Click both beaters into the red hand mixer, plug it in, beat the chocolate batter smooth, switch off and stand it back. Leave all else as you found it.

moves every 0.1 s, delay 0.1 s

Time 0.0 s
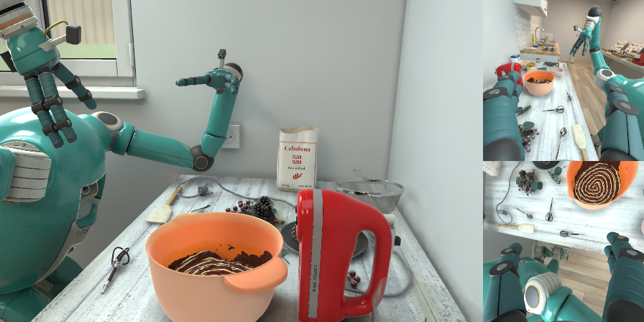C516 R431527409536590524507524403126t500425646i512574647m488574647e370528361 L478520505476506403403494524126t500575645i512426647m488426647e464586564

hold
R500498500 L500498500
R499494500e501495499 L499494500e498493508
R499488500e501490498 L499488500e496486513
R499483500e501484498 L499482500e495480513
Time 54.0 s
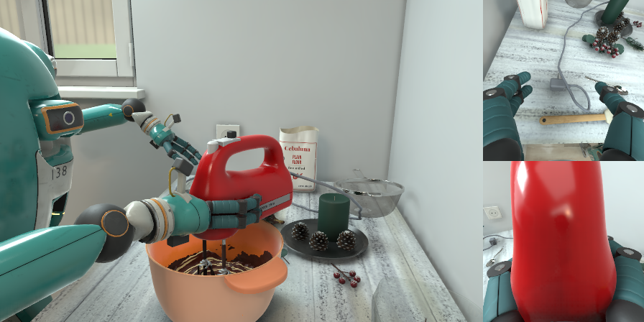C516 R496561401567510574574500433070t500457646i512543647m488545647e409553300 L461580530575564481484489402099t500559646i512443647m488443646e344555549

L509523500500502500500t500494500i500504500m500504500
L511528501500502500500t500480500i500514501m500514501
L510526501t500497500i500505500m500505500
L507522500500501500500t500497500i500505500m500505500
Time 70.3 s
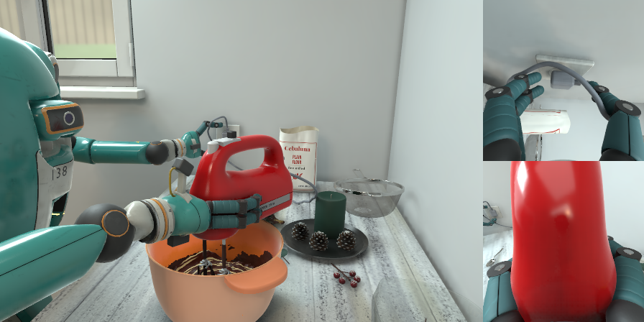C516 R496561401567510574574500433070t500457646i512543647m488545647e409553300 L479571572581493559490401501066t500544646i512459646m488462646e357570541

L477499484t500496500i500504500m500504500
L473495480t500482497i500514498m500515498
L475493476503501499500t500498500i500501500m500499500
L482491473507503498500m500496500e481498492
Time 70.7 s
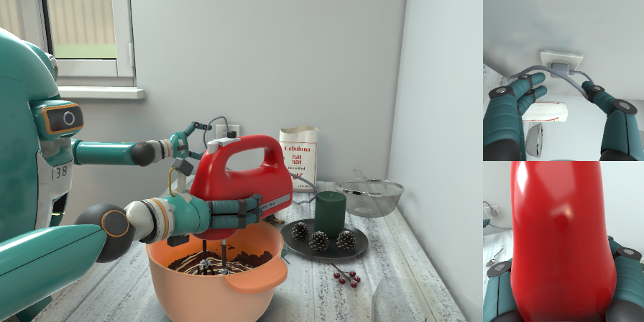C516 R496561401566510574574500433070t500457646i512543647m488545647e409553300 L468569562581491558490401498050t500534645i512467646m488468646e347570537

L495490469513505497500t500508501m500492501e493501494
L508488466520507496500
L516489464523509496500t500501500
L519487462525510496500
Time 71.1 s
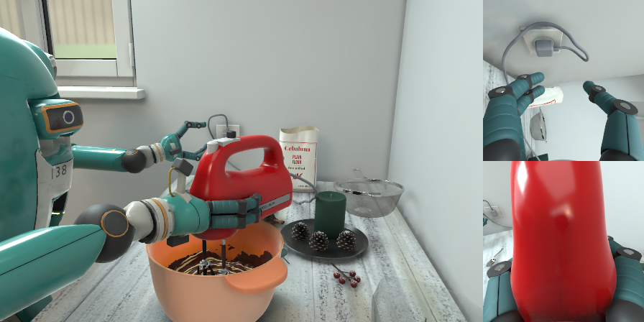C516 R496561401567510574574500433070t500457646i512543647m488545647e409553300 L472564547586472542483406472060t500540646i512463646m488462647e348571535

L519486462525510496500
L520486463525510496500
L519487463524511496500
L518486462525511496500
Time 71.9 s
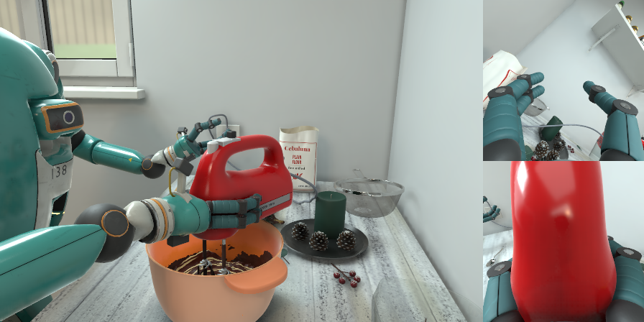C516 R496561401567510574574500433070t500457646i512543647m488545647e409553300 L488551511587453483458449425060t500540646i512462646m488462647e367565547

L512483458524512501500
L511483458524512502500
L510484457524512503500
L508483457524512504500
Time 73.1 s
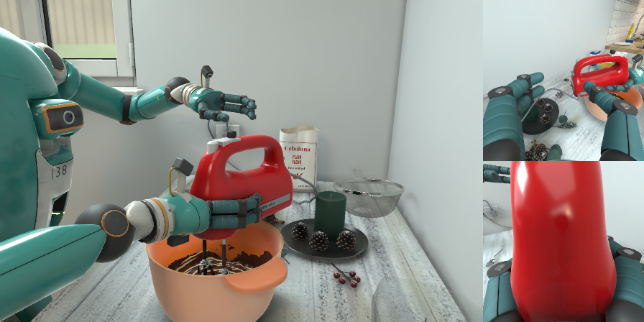C516 R496561401567510574574500433070t500457646i512543647m488545647e409553300 L499531453562523425422513439060t500540646i512462646m488462647e415539552

L507482453524512507500
L507481452524512506500
L507481452524512506500
L507481452524512506500
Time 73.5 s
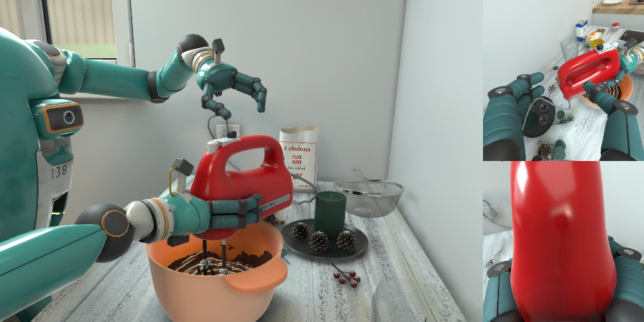C516 R496561401567510574574500433070t500457646i512543647m488545647e409553300 L502524430543558431410523464060t500540646i512462646m488462647e442520535

L507481452524511506500
L506482454522511505500
L502488471514507503500
hold
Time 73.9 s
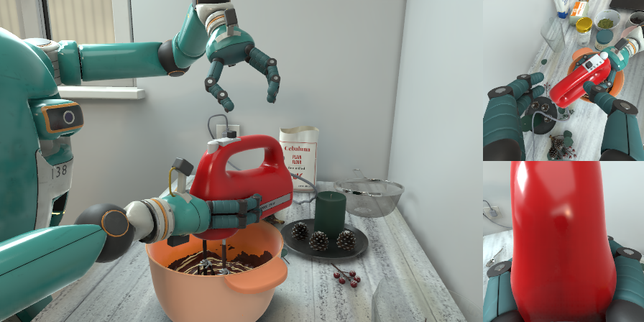C516 R496561400567510574574500433070t500457646i512543647m488545647e409553300 L504518415530577443405524482060t500540646i512462646m488462647e455501511

hold
L500499502
hold
L501500497
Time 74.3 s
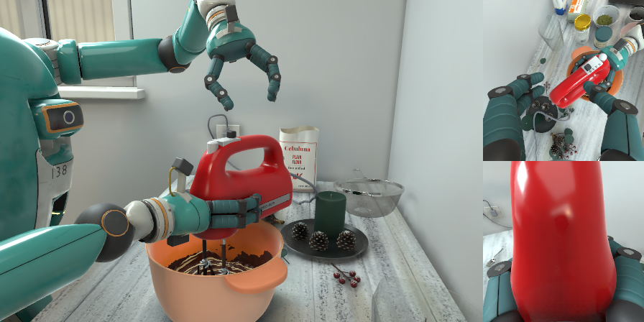C516 R496561401567510574574500433070t500457646i512543647m488545647e409553300 L504518415530577444405524482060t500540646i512462646m488462647e455501511

L507503489
L512508482
L511513483
L506515489
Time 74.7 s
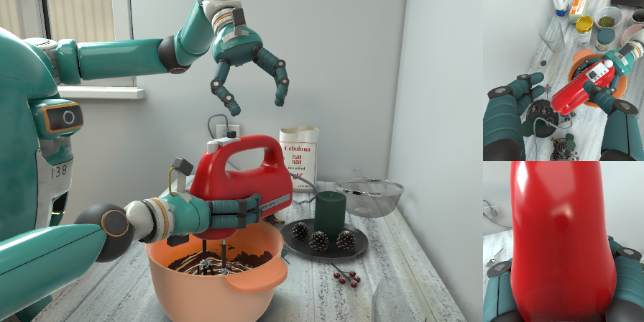C516 R496561401567510574574500433070t500457646i512543647m488545647e409553300 L508522409530577444405524482060t500540646i512462646m488462647e457502504

L501509495
L497503497
L494500495
L493500493
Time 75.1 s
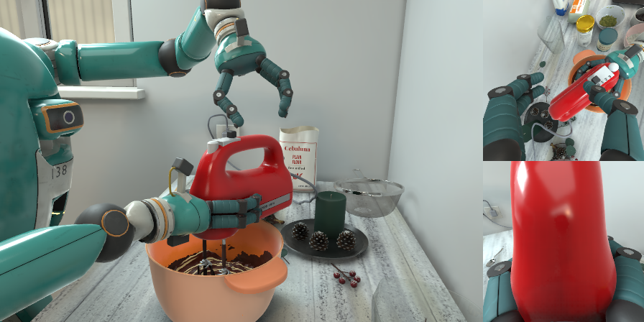C516 R496561401567510574574500433070t500457646i512543647m488545647e409553300 L507524407530577443405524482060t500540646i512462646m488462647e457504503

L493499492
L492499492
L492499492
L492500492
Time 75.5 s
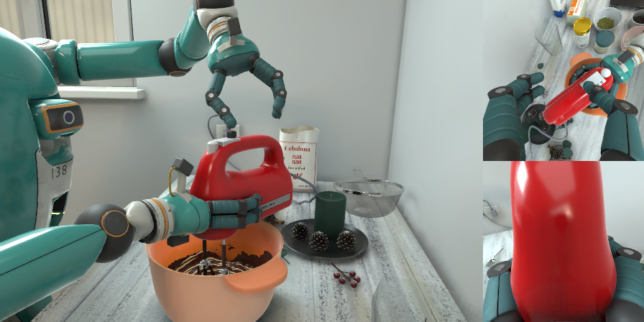C516 R496561401567510574574500433070t500457646i512543647m488545647e409553300 L504524403531577444405524482060t500540646i512462646m488462647e458503501

L492500493
L493499493
L496499496
L499499499
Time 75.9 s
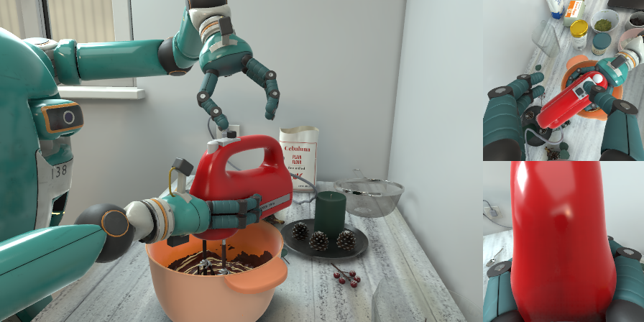C516 R496561401567510574574500433070t500457646i512543647m488545647e409553300 L502524401531577444405524482060t500540646i512462646m488462647e458503500

L504496505
L508491510
L511486514
L512485514
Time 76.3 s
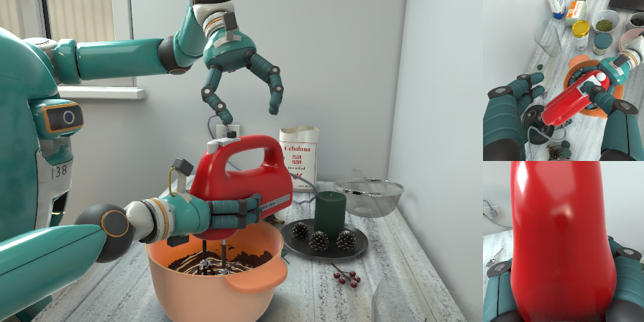C516 R496561401567510574574500433070t500457646i512543647m488545647e409553300 L506520405531577443405524482060t500540646i512462646m488462647e458501501

L508491509
L502497503
hold
hold
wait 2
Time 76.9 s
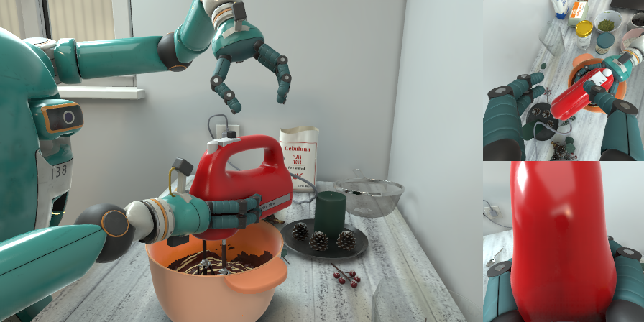C516 R496561401567510574574500433070t500457646i512543647m488545647e409553300 L507518407531577443405524482060t500540646i512462646m488462647e457500502

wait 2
R505498506 L481502514500499499500
R511498512500500500500e514510510 L464504529500498497500e490508539
R511498516e514513513 L458507535501497496500e487509544
R508499515e511514513 L461511532501498496500
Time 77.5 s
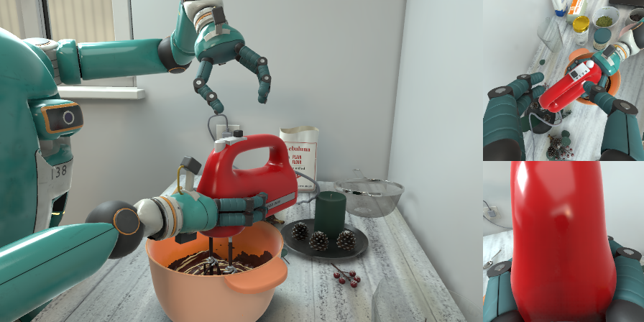C516 R500561406566511574574500433070t500457646i512543647m488545647e413556304 L493521418536575445407529479060t500540646i512462646m488462647e454503515

R504498512e507513512 L465518527501500496500
R501499511e504513512 L471528522502502496500
R499498510e500511510 L478537516503504495500
R497499508e498510509 L483545512503505495500
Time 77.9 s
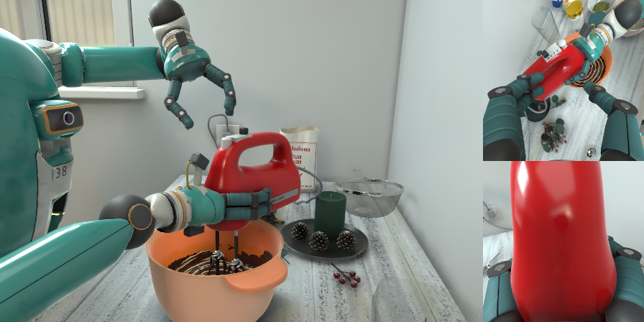C516 R501562410566511574574500433070t500457646i512543647m488545647e415562309 L483532426539574446408535482060t500540646i512462646m488462647e448509528

R495498505e495510507 L486550510503505495500
R493498503e493509505 L488552508503506494500
R492498501501500499500e491507503 L488552508503506494500
R492497499e489505501 L489548507503505495500
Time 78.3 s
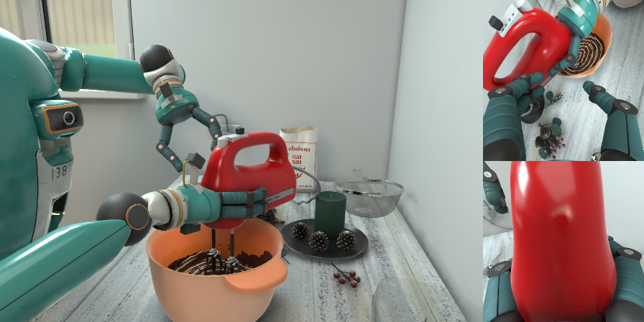C516 R498562411566510574574500433070t500457646i512543647m488545647e413565311 L477557430541573446411545492060t500540646i512462646m488462647e442523534

R491498497501500499500e488504500 L493530504502503497500
R491498495e487502498 L497510501
R491499493501500499500e487500496
R491498492e487498494 L500499500
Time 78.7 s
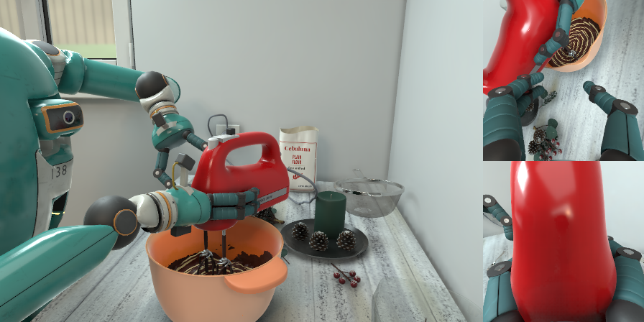C516 R494561409567509574574500433070t500457646i512543647m488545647e407566310 L476562431542573446412546495060t500540646i512462646m488462647e439527536

R490499491501500499500e487498494
R490498491e486497494
R491498490501500499500e487495493
R492496490e488493492
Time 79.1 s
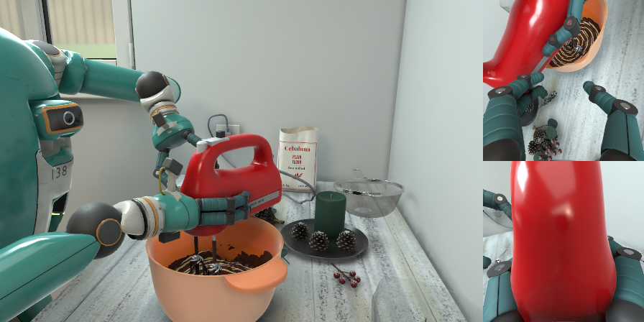C516 R490561405567508574574500433070t500457646i512543647m488545647e401564307 L476562431542573446412546495060t500540646i512462646m488462647e439527536

R493499489501500499500e489493492
R493498489e490491491
R495498489e492490491
R497497488501500499500e494488491
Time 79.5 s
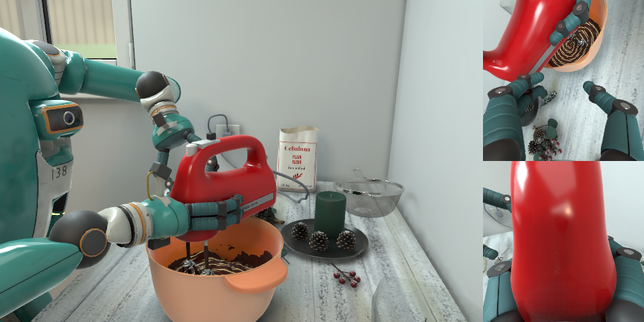C516 R488561400567507574574500433070t500457646i512543647m488545647e397561303 L476562431542573446412546495060t500540646i512462646m488462647e439527536

R499498488e497487490
R501499489e499487490
R504498490e502487492
R506497490501500499500e504487493
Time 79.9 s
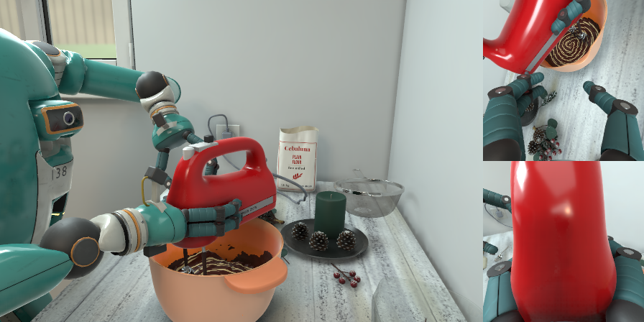C516 R489561395567506574574500433070t500457646i512543647m488545647e397555299 L476562431542573446412546495060t500540646i512462646m488462647e439527536

R507498492e506489494
R509499494e509492496
R511497497500500500500e511495498
R513497499e513497500
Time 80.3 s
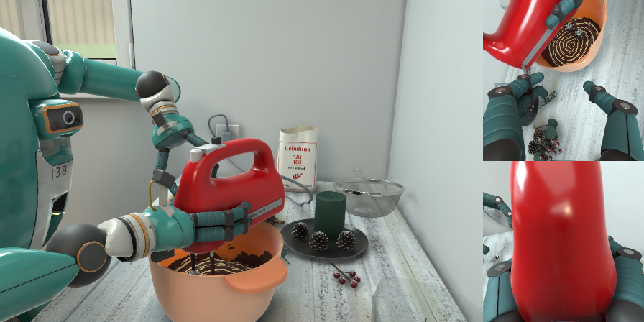C516 R493562392567506574574500433070t500457646i512543647m488545647e400551297 L476562431542573446412546495060t500540646i512462646m488462647e440527536

R515497502e515500503
R516498505500500500500e516503505
R515498509
R514498512499500500500
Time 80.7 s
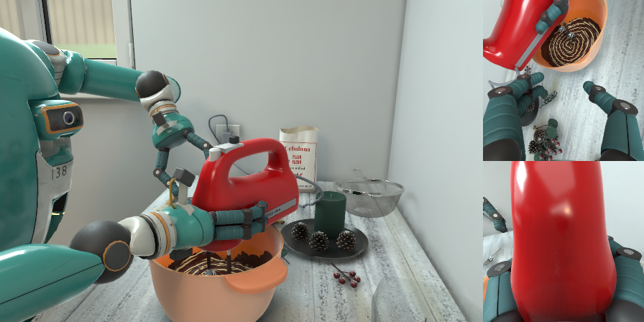C516 R500562395567507574574500433070t500457646i512543647m488545647e407552299 L476562431542573446412546495060t500540646i512462646m488462647e440527536

R513498514
R511498516
R507498516500500500500
R504498516
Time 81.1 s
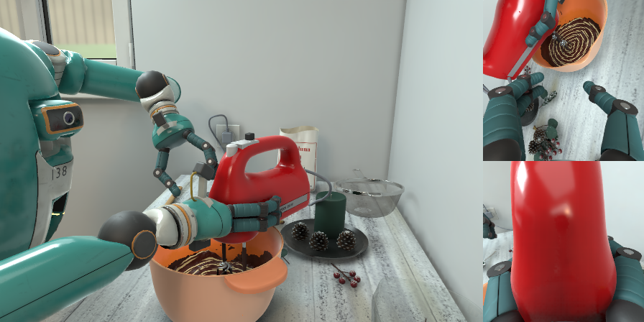C516 R505562402566508574575500433070t500457646i512543647m488545647e413558305 L476562431542573446412546495060t500540646i512462646m488462647e440527536

R501498515500501500500
R499498514
R495497512500500500500
R493498510
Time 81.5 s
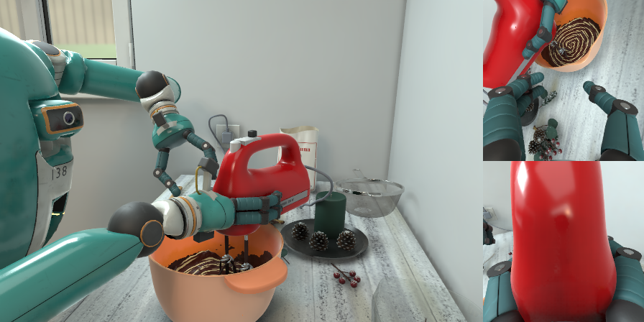C516 R504562408567509574574500433070t500457646i512543647m488545647e414565311 L476562431542573446412546495060t500540646i512462646m488462647e440527536

R491498508
R490498505
R489497503
R488498501
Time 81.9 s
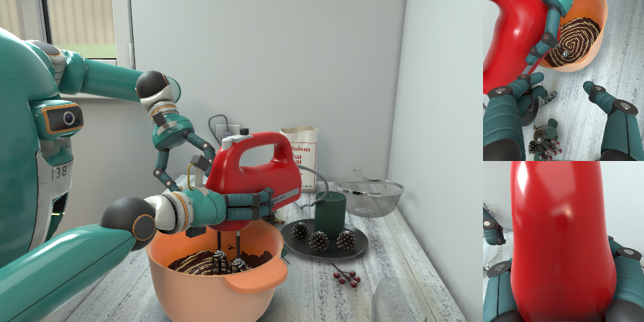C516 R500562410567509574574500433070t500457646i512543647m488545647e411568313 L476562431542573446412546495060t500540646i512462646m488462647e440527536

R488498499
R488498497
R488498496501500499500
R488498495
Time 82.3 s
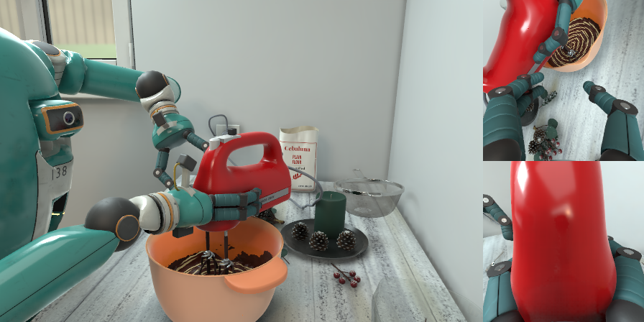C516 R495562409567509574574500433070t500457646i512543647m488545647e406569312 L476562431542573446412546495060t500540646i512462646m488462647e440527536

R489498493
R490498492501499499500
R490498491e487494492
R491498490501500499500e486495494
